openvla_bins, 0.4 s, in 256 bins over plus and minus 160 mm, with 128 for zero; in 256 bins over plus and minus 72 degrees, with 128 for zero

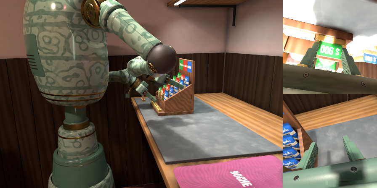R 171 -41 1030, 90 38 23, 15 22 -96, 57. L 68 28 1309, 74 62 25, -15 -21 97, 49. Base. Camera 1179, -2 -98 -22

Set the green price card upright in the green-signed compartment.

128 128 128 128 128 128 133 128 127 128 128 128 128 149 128 128 128
